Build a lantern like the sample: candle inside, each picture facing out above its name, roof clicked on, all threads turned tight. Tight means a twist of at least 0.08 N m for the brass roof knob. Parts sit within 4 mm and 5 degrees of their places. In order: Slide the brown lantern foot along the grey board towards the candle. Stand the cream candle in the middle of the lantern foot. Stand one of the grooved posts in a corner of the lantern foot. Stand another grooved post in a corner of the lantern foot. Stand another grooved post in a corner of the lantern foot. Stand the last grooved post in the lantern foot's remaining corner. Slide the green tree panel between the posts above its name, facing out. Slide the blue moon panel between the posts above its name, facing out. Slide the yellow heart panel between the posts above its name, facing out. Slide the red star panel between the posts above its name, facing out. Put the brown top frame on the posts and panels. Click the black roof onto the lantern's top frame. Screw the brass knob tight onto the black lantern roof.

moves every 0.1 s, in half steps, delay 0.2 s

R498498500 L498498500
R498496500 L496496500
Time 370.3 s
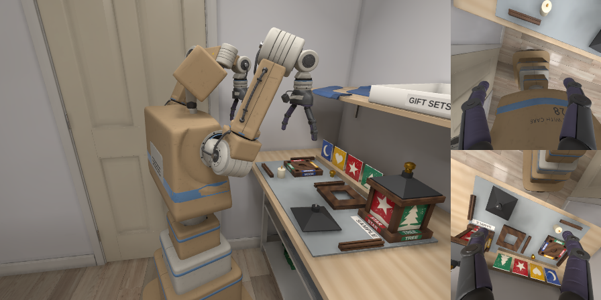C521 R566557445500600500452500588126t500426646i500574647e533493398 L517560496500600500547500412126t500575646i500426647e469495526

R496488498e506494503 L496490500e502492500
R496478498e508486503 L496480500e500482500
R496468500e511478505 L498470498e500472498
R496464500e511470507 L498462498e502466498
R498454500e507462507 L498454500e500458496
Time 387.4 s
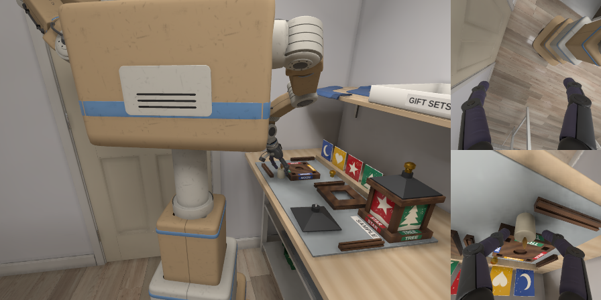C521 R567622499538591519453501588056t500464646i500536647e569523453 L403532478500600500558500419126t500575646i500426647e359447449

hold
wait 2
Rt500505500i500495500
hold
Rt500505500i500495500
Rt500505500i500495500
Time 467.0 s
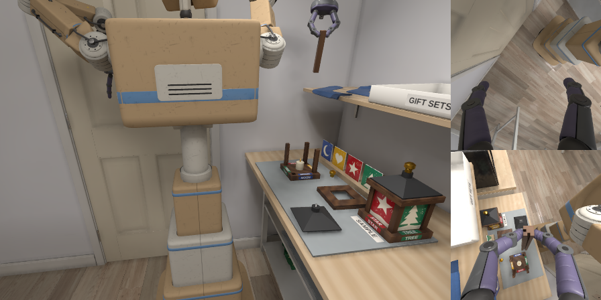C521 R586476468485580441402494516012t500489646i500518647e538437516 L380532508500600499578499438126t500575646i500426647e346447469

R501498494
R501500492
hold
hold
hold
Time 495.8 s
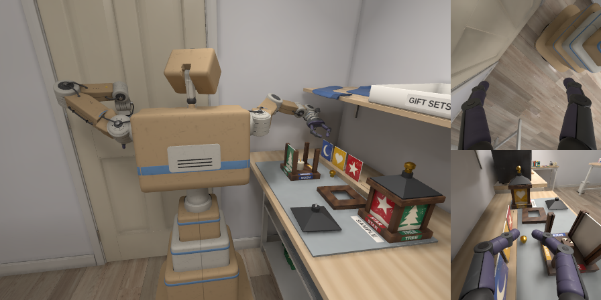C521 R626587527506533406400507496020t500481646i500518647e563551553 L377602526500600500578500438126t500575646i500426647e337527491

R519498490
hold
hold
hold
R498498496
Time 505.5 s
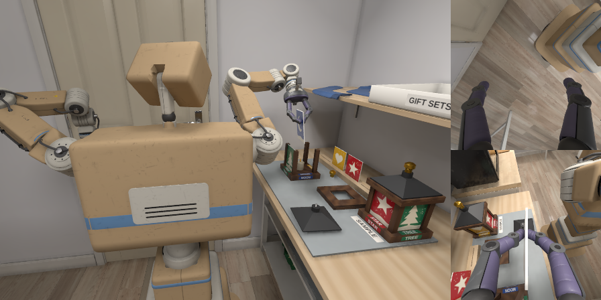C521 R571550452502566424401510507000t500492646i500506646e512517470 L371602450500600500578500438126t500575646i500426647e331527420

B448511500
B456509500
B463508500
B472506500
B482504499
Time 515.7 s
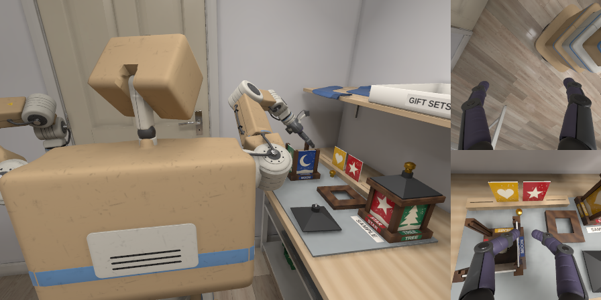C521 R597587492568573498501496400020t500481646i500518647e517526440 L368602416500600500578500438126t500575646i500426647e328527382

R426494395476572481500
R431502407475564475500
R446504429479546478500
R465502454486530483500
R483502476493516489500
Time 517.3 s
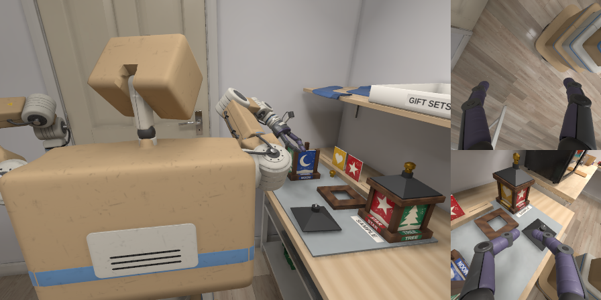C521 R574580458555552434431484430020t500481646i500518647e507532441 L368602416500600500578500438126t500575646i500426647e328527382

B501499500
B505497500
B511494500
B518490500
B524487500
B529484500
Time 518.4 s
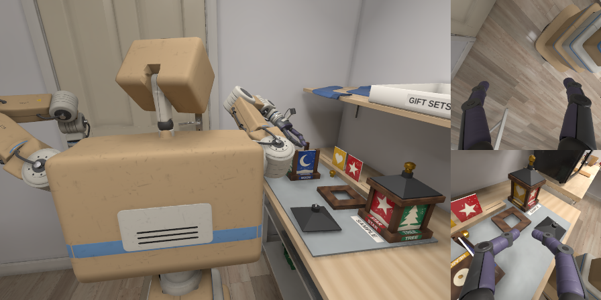C521 R582580477555552435431484430020t500481646i500518647e515533459 L376602435500600500578500438126t500575646i500426647e335527401

B547474500
B547473500
B546474499
B545475499
B542477500
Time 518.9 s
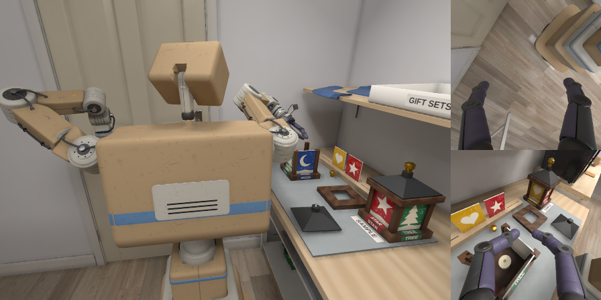C521 R592580502555552434431484430020t500481646i500518647e525532484 L386602460500600500578500438126t500575646i500426647e345527426

B538479500
B534481500
B530483500
B525486500
B519489499
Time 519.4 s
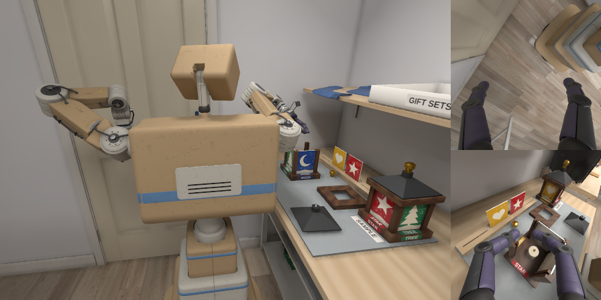C521 R601580524554552434430484430020t500481646i500518647e534532506 L395602482500600500578500438126t500575646i500426647e354527448

B512493500
B506496500
hold
hold
hold
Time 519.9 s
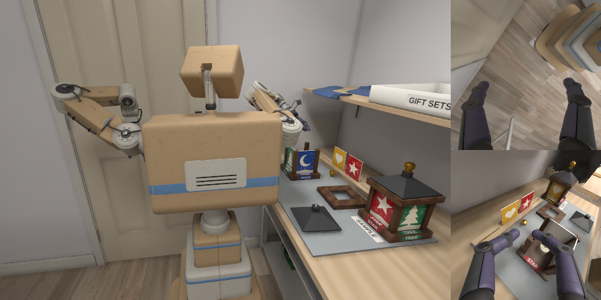C521 R605580533554552434430484430020t500481646i500518647e538532516 L399602492500600500578500438126t500575646i500426647e358527457

hold
hold
hold
R519506486500510498500
R539514474498520496500
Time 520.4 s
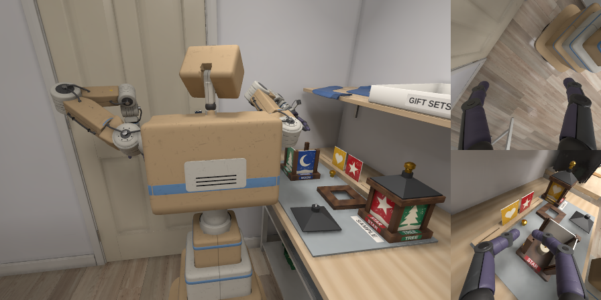C521 R605580533554552434430484430020t500481646i500518647e538532516 L399602492500600500578500437126t500575646i500426647e358527458

R572528456495534492500
R596538441495544489500
R615544429494550483500
R618542425496548480500
R610540424496546480500
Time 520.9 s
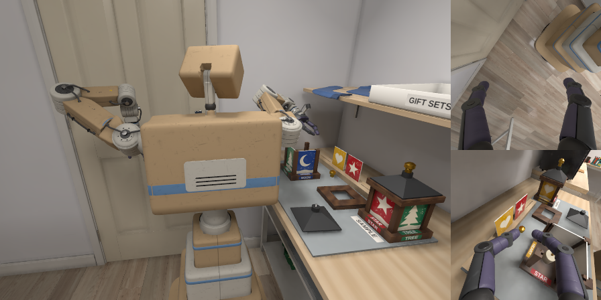C521 R617585525541548422416487448020t500481646i500518647e551538521 L399602492500600500578499437126t500575646i500426647e358527457

R593534431496542484500
R565526449497530488500
R537516470497518494500
R512506485
R501500492500502498500
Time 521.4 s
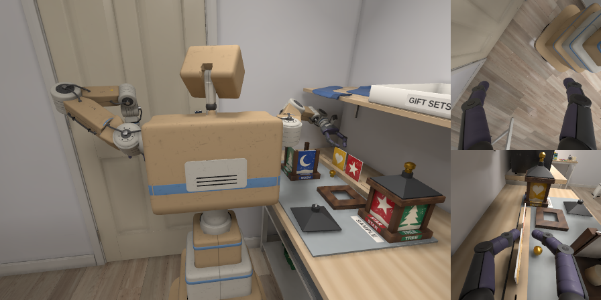C521 R642595508514540409401499484020t500481646i500518647e583554519 L399602491500600500578500438126t500575646i500426647e358527457

hold
R498496498
hold
hold
hold
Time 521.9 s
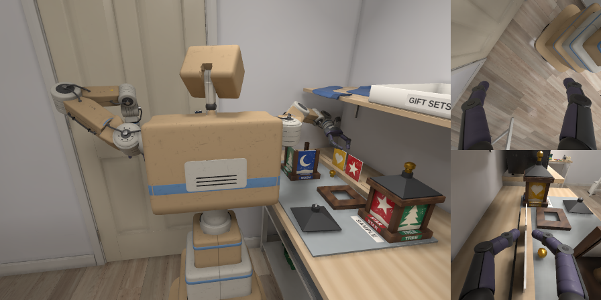C521 R644596507512539409401500487020t500481646i500518647e586557518 L399602492500600500578500437126t500575646i500426647e358527458

hold
R496496496
hold
R496494498
hold
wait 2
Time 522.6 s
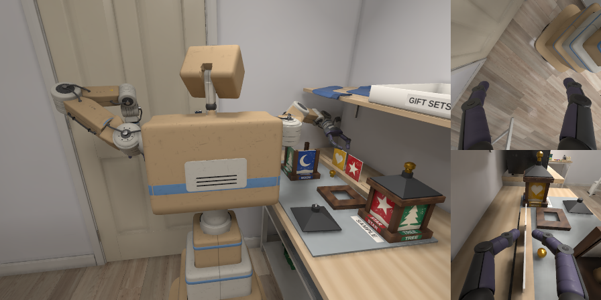C521 R644596507512539409401500487020t500481646i500518647e586556518 L399602492500600500578500437126t500575646i500426647e358527458

R498506496
R498516496
R500524496
R500528496
R500524496
R500514496
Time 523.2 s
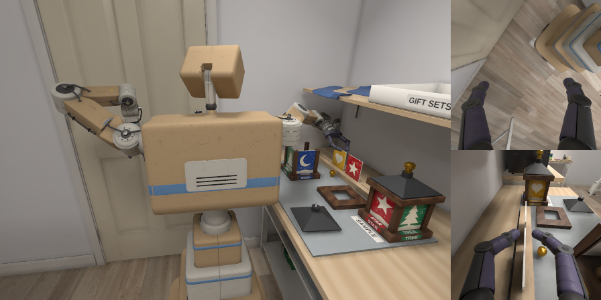C521 R644599507512539409401500487020t500481646i500518647e587558518 L399602492500600500578500437126t500575646i500426647e358527458

R498504496
hold
hold
hold
Rt500505500i500495500
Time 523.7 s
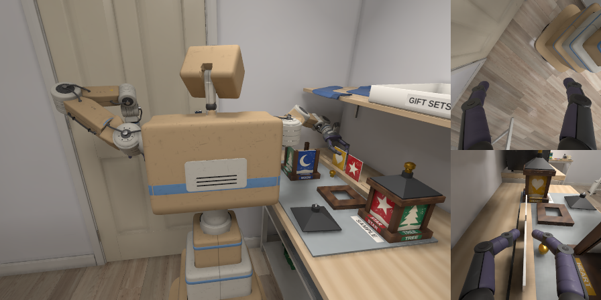C521 R644603507512539409401500487020t500481646i500518647e587561518 L399602492500600500578500438126t500575646i500426647e358527458

hold
Rt500505500i500495500
Rt500505500i500495500
Rt500505500i500495500
Rt500505500i500495500
Rt500505500i500494500
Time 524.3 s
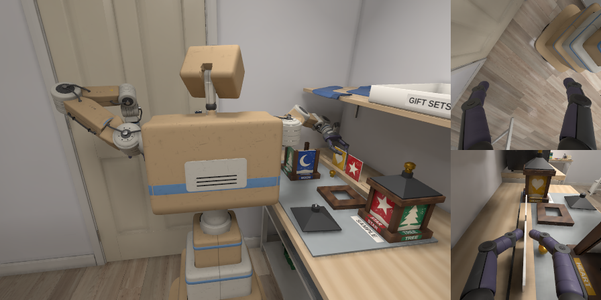C521 R644603507512539409401500487008t500488646i500512647e587561518 L399602492500600500578500437126t500575646i500426647e358527458

Rt500501500i500498499
Rt500505497i500490495
Rt500511494i500482490
Rt500515491i500477487
Rt500514492i500478488
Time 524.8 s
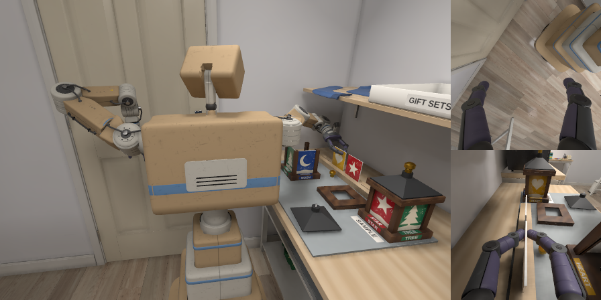C521 R644603507512539409401500487000t500492646i500507646e587561518 L399602492500600500578500437126t500575646i500426647e358527458

Rt500514493
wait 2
R498486498
R496472498
R482450504501496494500
R465434510500490486500
R432424522501486474500
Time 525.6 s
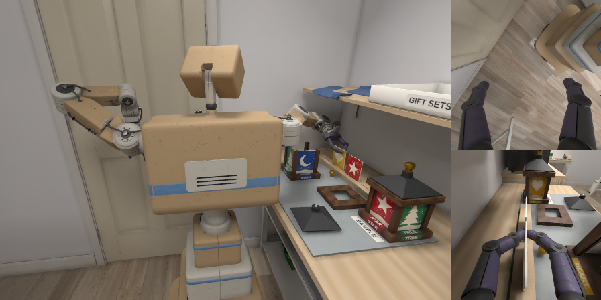C521 R644602507512539409401500487000t500493645i500507646e587559518 L399602492500600500578500437126t500575646i500426647e358527458

R405422529504484463500
R386422529512490462500
R378420521523496469500
R378416509531506489500
R383412495535512508500
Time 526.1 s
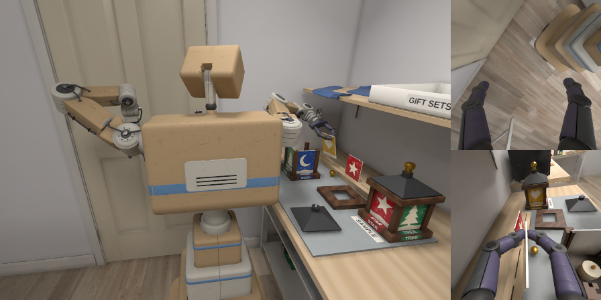C521 R626583513530538413405524478000t500493645i500507646e558544522 L399602492500600500578500438126t500575646i500426647e358527458

R394422484529510527500
R403436478520506538500
R424454482508500535500
R451472489501498526500
R475488495500498516500
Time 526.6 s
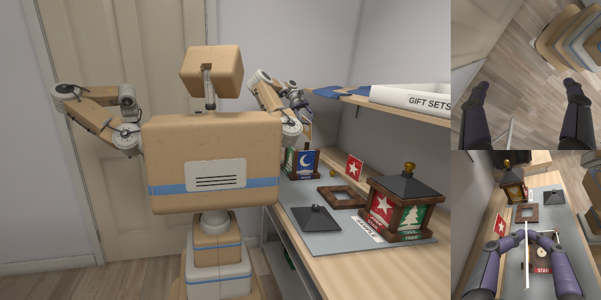C521 R597564512521561424403519489000t500493645i500507646e539518508 L399602491500600500578500437126t500575646i500426647e358527458

hold
R500498498
R502498498
hold
hold
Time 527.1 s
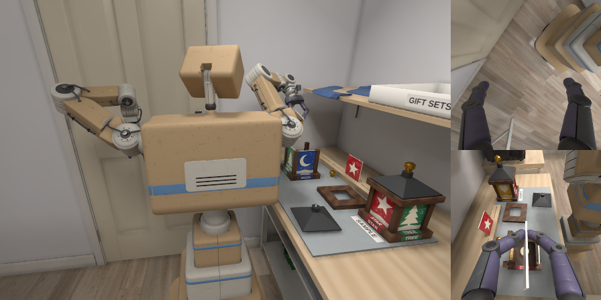C521 R590561510514564424401507487000t500493645i500507646e538514504 L399602492500600500578500437126t500575646i500426647e358527458

R504498498
R506500497
hold
hold
hold
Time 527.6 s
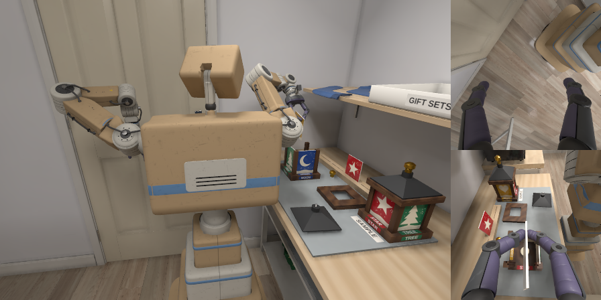C521 R590561510514564424401507487000t500493645i500507646e538514505 L399602492500600500578500437126t500575646i500426647e358527458

R500496498 L502496498
R502490498e500496502 L502488498e500494504
R502478498e500486504 L502478498e502482504
R502468496e500476504 L502468498e502470502
R502460496e500472504 L502458498e502460502
R502450498e499470506 L502448498e504454500
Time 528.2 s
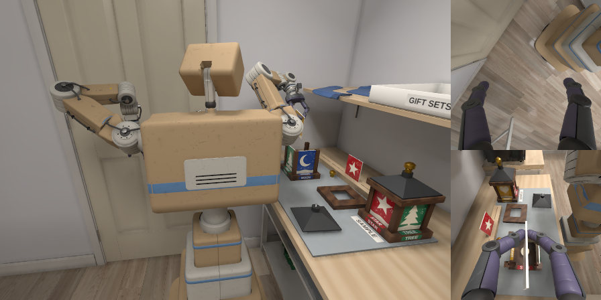C521 R590558510514564424401507487000t500493645i500507646e538513505 L399600492500600500578500438126t500575646i500426647e358525457

R502446498e499468506 L502446498e504454500
R502448498e500466504 L502446498e504454502
R502452498e500466504 L502452498e502456502
R502454498e500466504 L502454498e502456502
R502458498e500466504 L502458498e502458504
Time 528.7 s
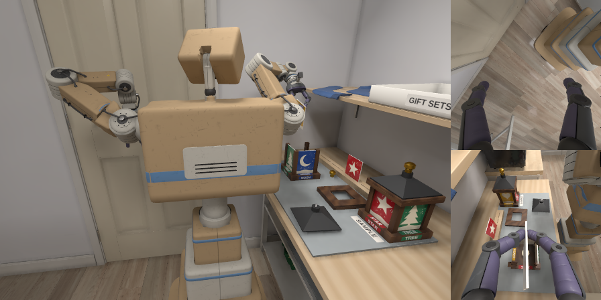C521 R590546510514564425401507487000t500493645i500507646e537504505 L399587492500600500578500438126t500575646i500426647e359514457

R502458498e500466504 L502456498e502458504
R502460498e502466504 L502456498e502458504
R502456498e500466504 L502454498e502456502
R502458498e500466504 L502456498e502458504
R502454498e500466504 L502454498e502456504
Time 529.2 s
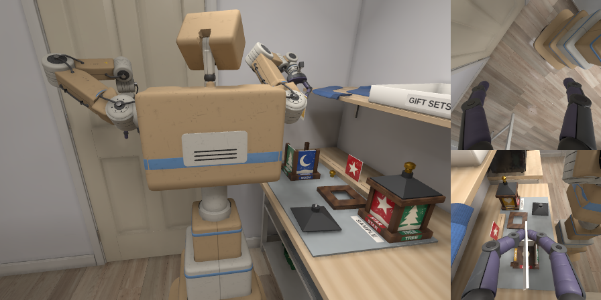C521 R590535510514564424401507487000t500493645i500507646e537494505 L399576492500600500578500437126t500575646i500426647e359503456

R502458498e500466504 L502458498e502458504
R502458498e500466504 L502458498e502458502
R502458496e500468504 L502458498e502460504
R502456496e501468506 L502456498e502458504
R502458498e501466506 L502456498e502458504
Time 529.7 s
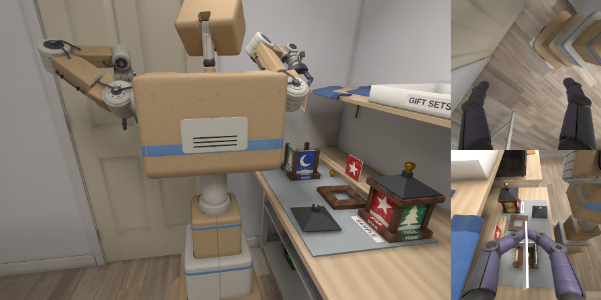C521 R590525510514564424401507487000t500493645i500507646e537484505 L399567492500600500578500438126t500575646i500426647e359492456

R502456498e501466506 L502454498e502456504
R502456498e501468506 L502454498e502458504
R502458498e501470506 L502456498e502458504
R502464498e501472508 L502462498e500462504
R502474498e501474508 L502472498e501468506
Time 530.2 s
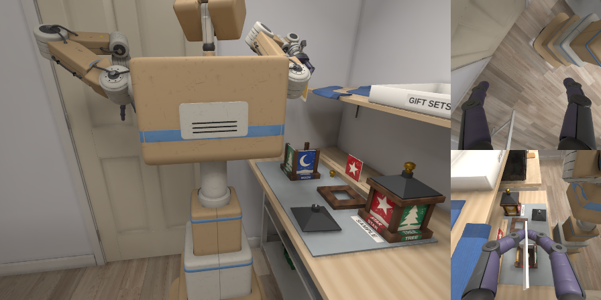C521 R590514510514564424401507487000t500493645i500507646e537475506 L399555492500600500578500438126t500575646i500426647e359481456

R502484498e501488508 L502484498e501480506
L502494496
hold
hold
hold
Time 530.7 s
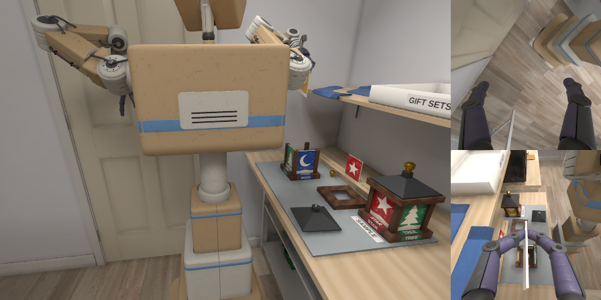C521 R590509511514564424401507487000t500493645i500507646e537469507 L399550492500600500578499437126t500575646i500426647e359474457

B499500500
B493504500
R502498496 B483510500
B471516500
B460521500
B451526500
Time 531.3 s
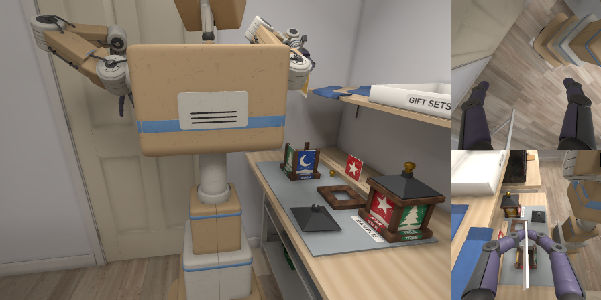C521 R590510509514564424401507487000t500493645i500507646e535469504 L398550489500600499578500438126t500575646i500426647e358474453

B447529499
B444530499
B445530500
B448528500
B454525500
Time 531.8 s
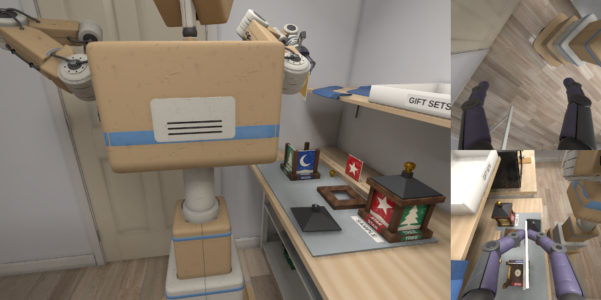C521 R579509481514564425401507488000t500493645i500507646e525469478 L387550462500600500578500437126t500575646i500426647e348474427

B461521500
B474515500
B485509500
hold
hold
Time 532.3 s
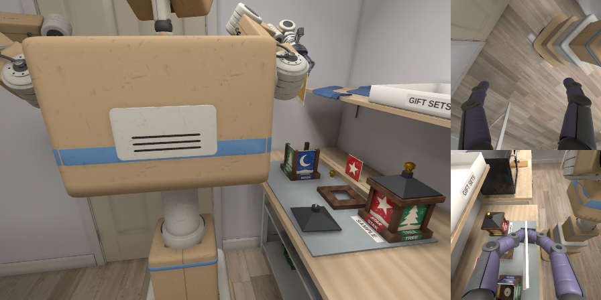C521 R570509458514564425401507487000t500493645i500507646e517470455 L378550440500600500578500437126t500575646i500426647e339474405

hold
hold
hold
hold
hold
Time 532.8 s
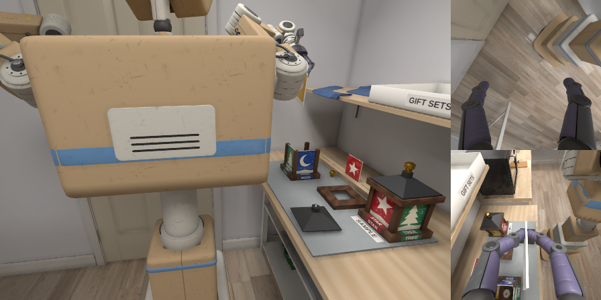C521 R570509457514564424401507488000t500493645i500507646e516470453 L378550439500600499578499437126t500575646i500426647e338474403

hold
hold
hold
R514506500497488508500
R527516507494474519500
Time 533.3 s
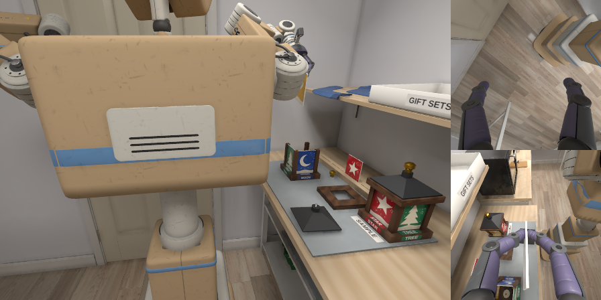C521 R570509457514564424401507488000t500493645i500507646e516470453 L378550438500600500578500437126t500575646i500426647e338474403

R550530517489454531500
R569542525486436542500
R584554533485422546500
R591562542489412545500
R590568552494410537500
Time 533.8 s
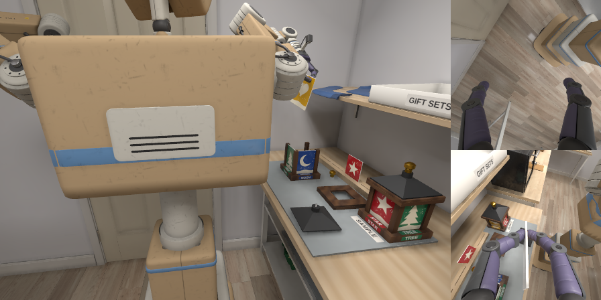C521 R577513460521562425407490466000t500493645i500507646e521470455 L378550438500600500578500437126t500575646i500426647e338474403

R585568557503414526500
R577568560511420513500
R569564563520428502500e498496498
R561560562528438495500e488506501
R549554557535450490500e488510503
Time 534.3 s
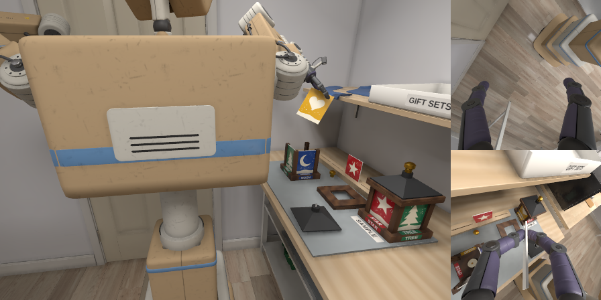C521 R599531473550568446461463416000t500493645i500507646e527469456 L378550438500600500578500437126t500575646i500426647e338474403

R542550554541458485500
R536542552544464483500e489520509
R532536549546468481500e484534516
R527530545546468479500
R523524542544468477500
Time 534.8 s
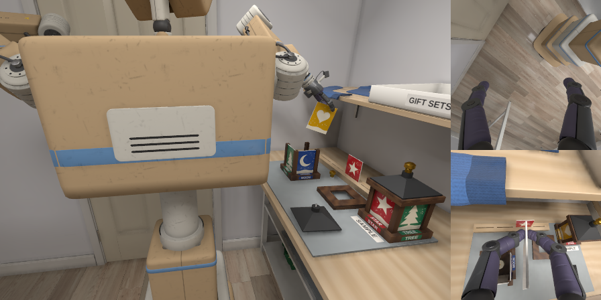C521 R614547491571570498505492400000t500493645i500507646e525472457 L378550438500600500578500437126t500575646i500426647e338474403

R518518538542466477500
R514514535536460476500
R507512531529454473500
R501510528521448472500e513578523
R495508527513442470500e526574521
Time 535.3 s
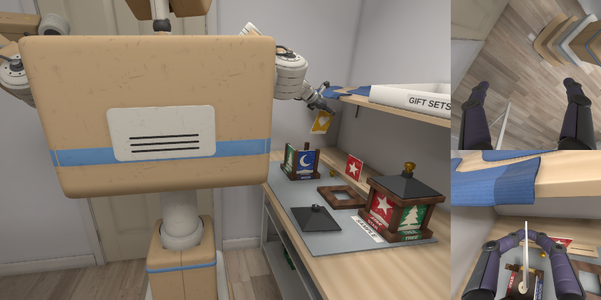C521 R619553504576549542535523409000t500493645i500507646e523484462 L378550438500600500578500437126t500575646i500426647e338474403

R490508523505434469500
R486506520500430468500
R479506514495424470500
R473506513491420475500
R467514510484416482500
